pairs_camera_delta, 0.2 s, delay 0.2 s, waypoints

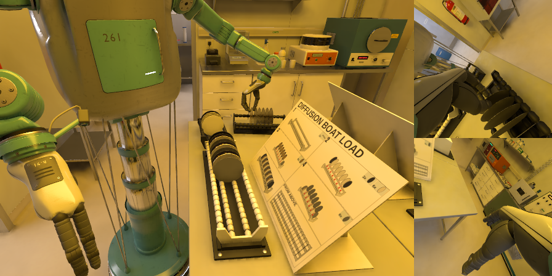R -200 152 346, -1 87 50, 64 39 -66, 96, tips 15 -12 123, 21 106 124, 4 106 125. L 214 -142 1067, 12 93 34, 99 -10 -9, 7, tips 15 -36 124, 21 -58 125, 4 -58 125. Base. Camera 517, 1 -87 -50

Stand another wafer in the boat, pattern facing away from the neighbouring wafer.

R: position x=+0 y=+1 z=+0 | L: position x=+0 y=+2 z=+1 rotation rx=+0.0 ry=+0.0 rz=-0.1 grip=-7 thumb thumb_x=+0 thumb_y=-4 thumb_z=+0 index index_x=+0 index_y=+4 index_z=+0 middle middle_x=+0 middle_y=+5 middle_z=+0 | base forward=+0 left=+0 turn_left=+0.0
